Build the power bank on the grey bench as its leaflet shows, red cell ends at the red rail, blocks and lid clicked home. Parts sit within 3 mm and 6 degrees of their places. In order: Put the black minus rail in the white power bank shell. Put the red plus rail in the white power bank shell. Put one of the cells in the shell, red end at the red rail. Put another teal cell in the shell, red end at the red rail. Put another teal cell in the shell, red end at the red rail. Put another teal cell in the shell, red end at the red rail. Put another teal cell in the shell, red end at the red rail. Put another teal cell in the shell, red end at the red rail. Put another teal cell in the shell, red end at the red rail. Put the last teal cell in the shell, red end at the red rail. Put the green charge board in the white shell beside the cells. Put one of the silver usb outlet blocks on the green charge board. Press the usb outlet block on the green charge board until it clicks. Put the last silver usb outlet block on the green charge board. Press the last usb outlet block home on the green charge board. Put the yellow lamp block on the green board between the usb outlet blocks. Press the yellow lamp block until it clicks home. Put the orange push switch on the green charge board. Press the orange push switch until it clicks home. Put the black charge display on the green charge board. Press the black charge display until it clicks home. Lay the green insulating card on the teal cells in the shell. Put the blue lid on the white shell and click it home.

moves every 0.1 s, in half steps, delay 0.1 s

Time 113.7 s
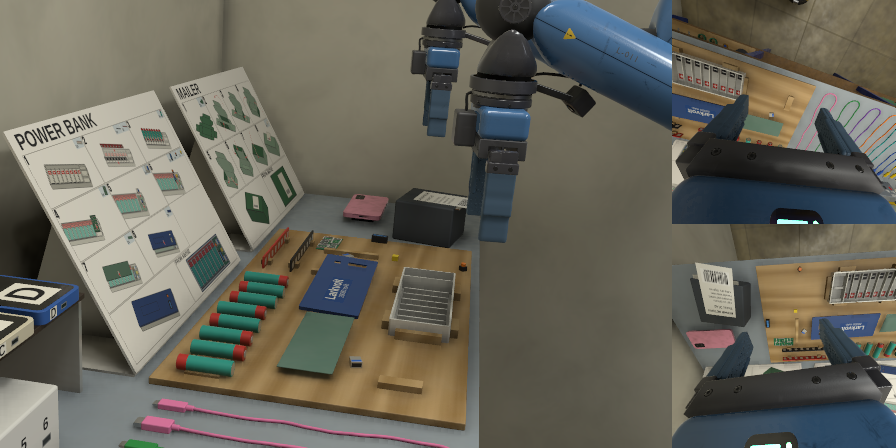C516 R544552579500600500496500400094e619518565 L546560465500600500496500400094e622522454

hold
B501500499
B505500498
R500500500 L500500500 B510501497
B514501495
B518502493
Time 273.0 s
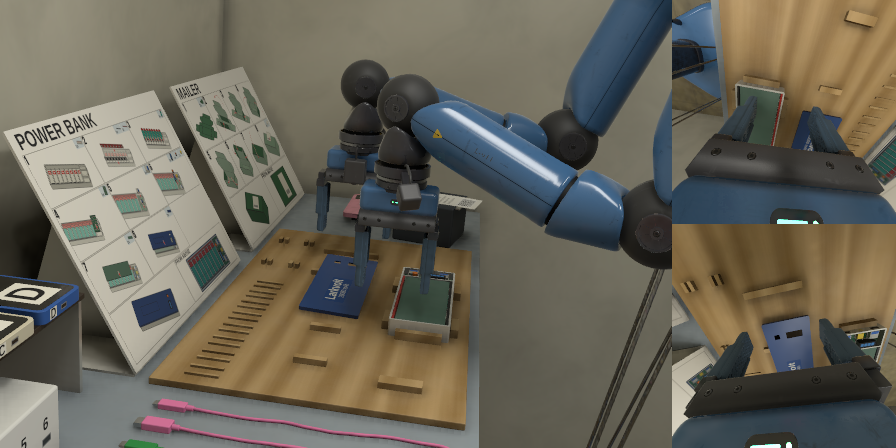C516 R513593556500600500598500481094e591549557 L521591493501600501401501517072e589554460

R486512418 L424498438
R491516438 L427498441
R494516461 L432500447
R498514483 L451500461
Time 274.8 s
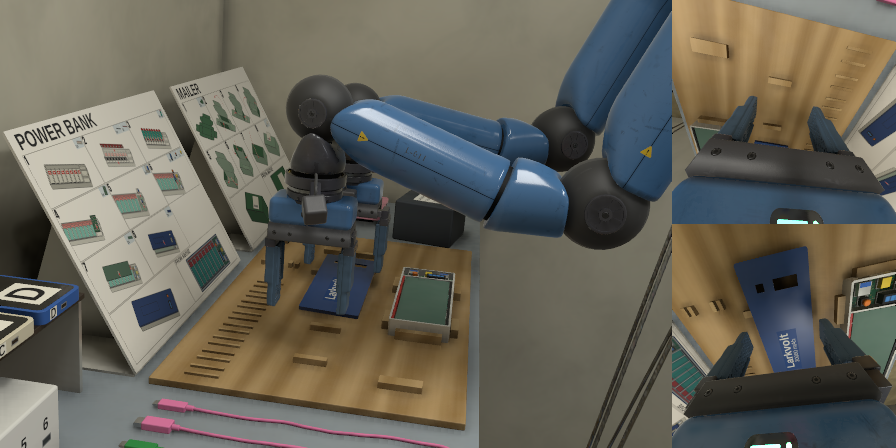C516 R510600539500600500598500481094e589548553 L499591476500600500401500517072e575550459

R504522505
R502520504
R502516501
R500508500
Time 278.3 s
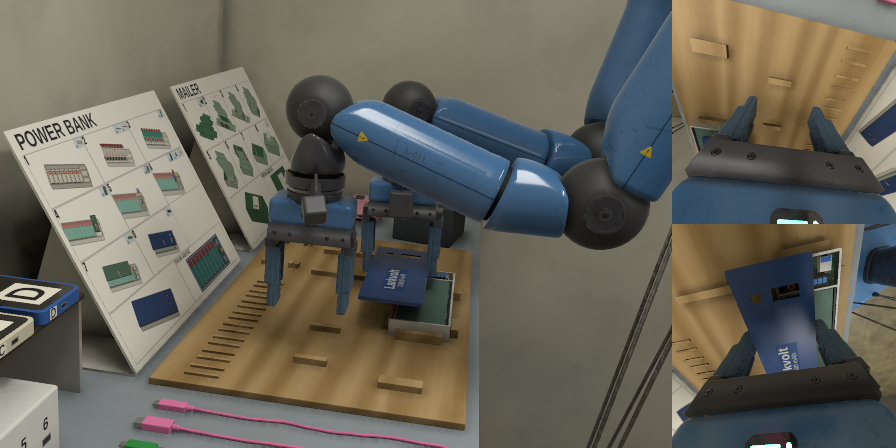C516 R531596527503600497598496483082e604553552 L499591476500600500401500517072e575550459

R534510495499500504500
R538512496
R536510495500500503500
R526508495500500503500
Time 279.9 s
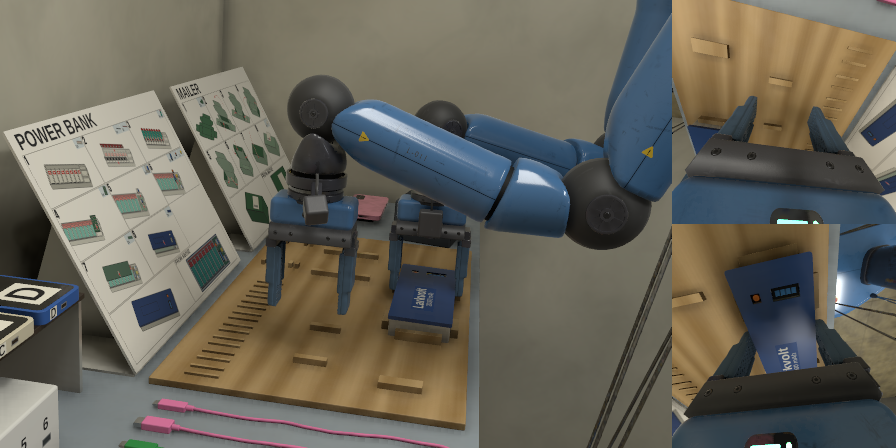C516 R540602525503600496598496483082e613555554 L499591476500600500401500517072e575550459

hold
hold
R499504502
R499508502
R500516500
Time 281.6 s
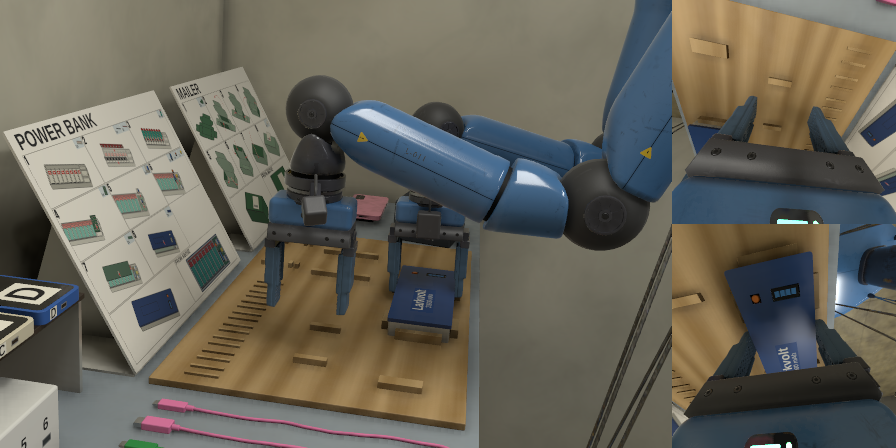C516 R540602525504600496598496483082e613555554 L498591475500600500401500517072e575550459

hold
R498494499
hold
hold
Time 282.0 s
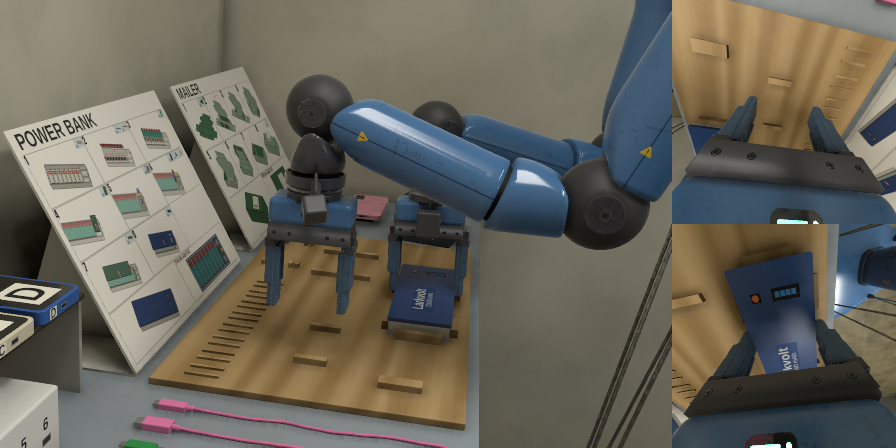C516 R540602525504600497598496483082e613555554 L499591476500600500401500517072e575550459

R498498499
R498500499
R498502499
R500504500499500502512
R499502502500500500500
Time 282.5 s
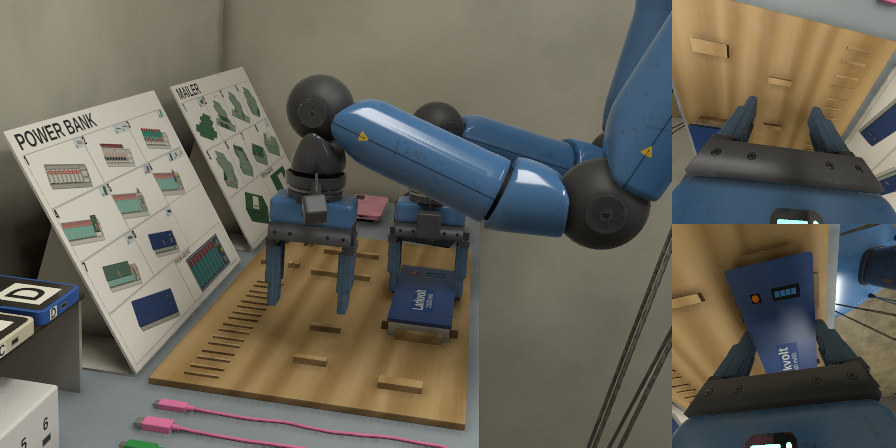C516 R540602525503600496598496483082e613555554 L499591476500600500401500517072e575550459

R499502502
hold
hold
hold
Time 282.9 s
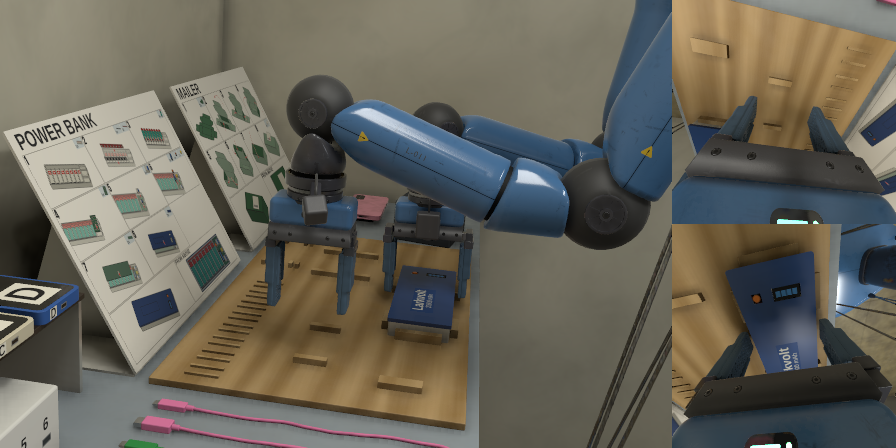C516 R540602525503600496598496483094e613555554 L499591476500600500401500517072e575550459

hold
R503490500
R503478500
R500462500
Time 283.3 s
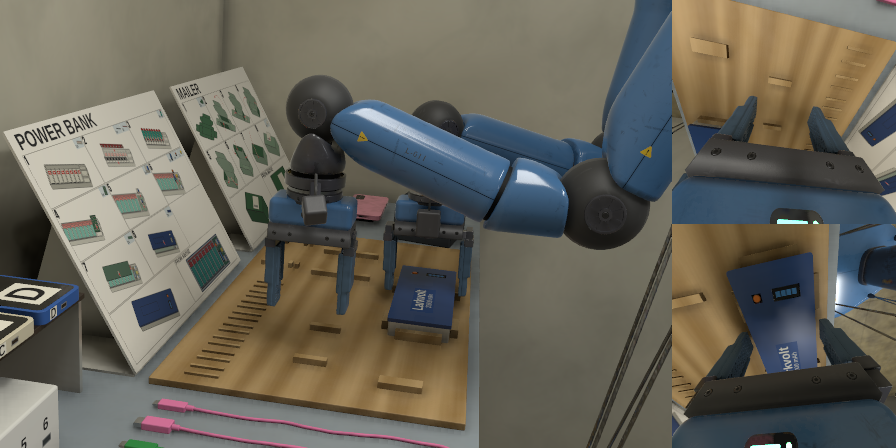C516 R540601525504600496598496483094e613555554 L499591476500600500401500517072e575550459

R499452502
R497458510
R495470524
R490482550
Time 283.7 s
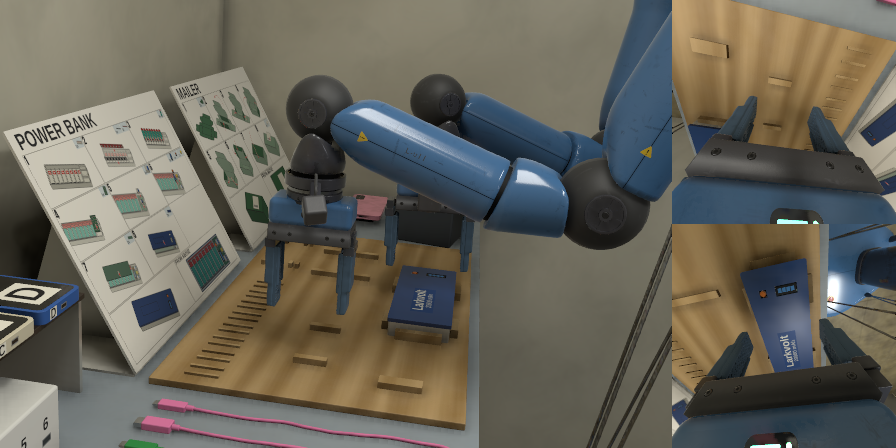C516 R540591528503600496598496482094e611554554 L499591476500600500401500517072e575550459

R484492575
R481498593
R479498602
R478498601
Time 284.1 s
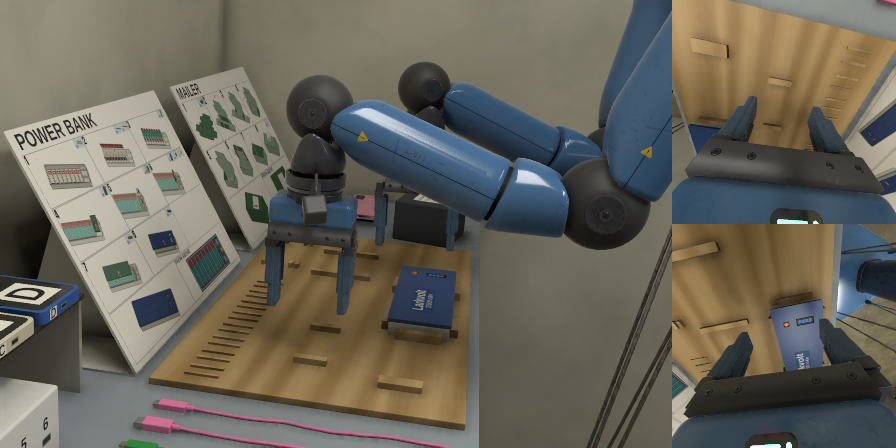C516 R536590544503600496598496483094e610554556 L499591476500600500401500517072e575550459

R480498595
R486498569
R491498543
R495500521
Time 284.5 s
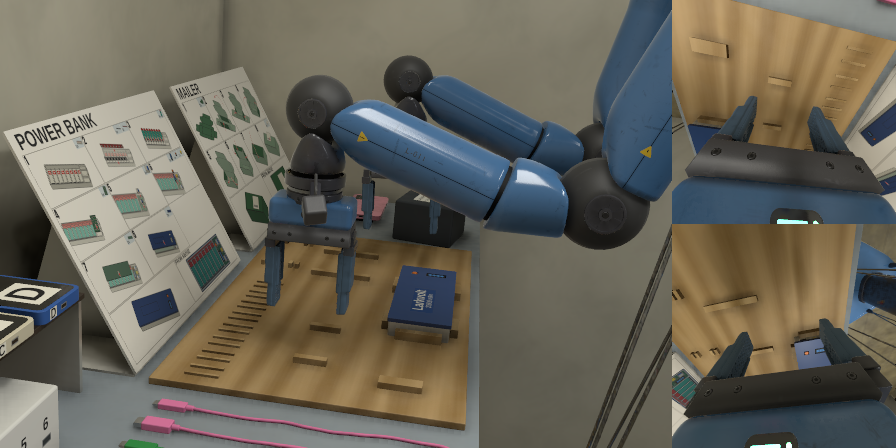C516 R533590562504600495598496483094e607554559 L499591476500600500401500517072e575550459

hold
hold
hold
hold
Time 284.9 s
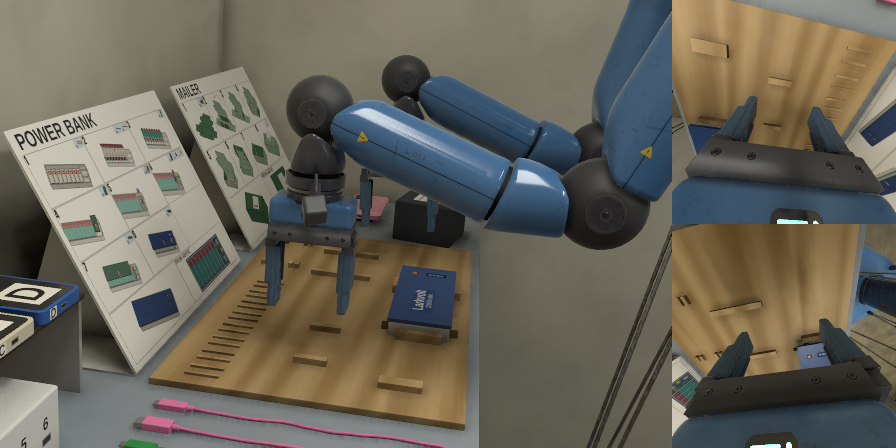C516 R532590563504600496598496483094e607554560 L499591476500600500401500517072e575550459

hold
hold
hold
hold
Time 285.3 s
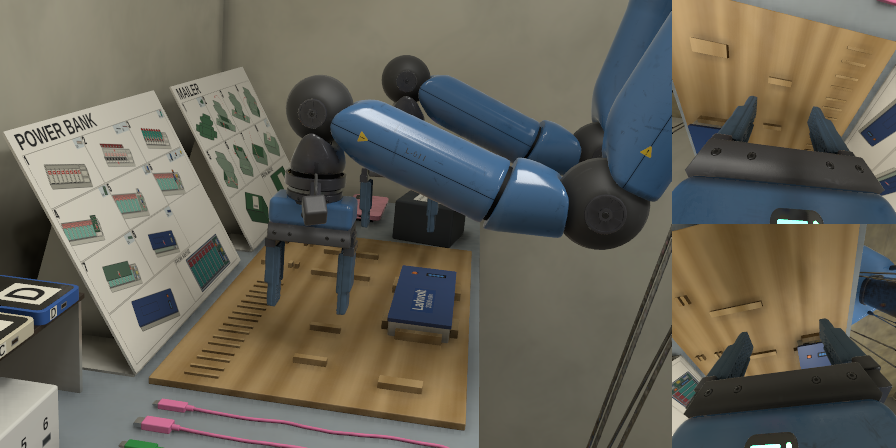C516 R532590563503600496598496483094e607554560 L499591476500600500401500517072e575550459

hold
hold
hold
hold
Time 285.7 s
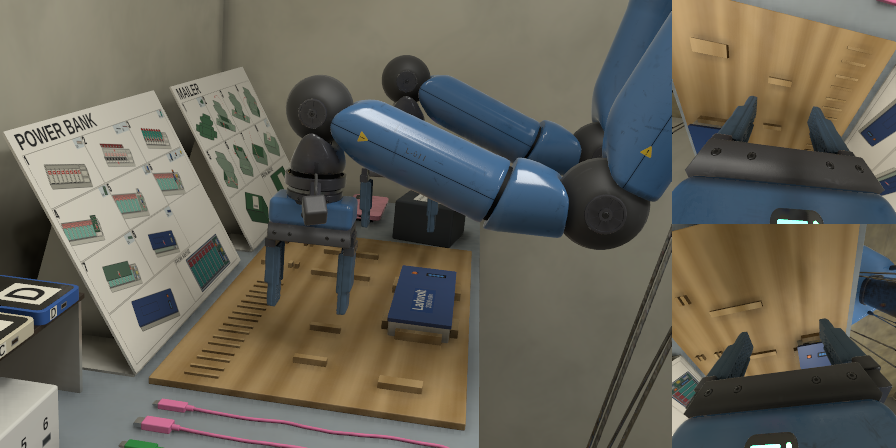C516 R532590563503600496598496483094e607554560 L499591476500600500401500517072e575550459

done
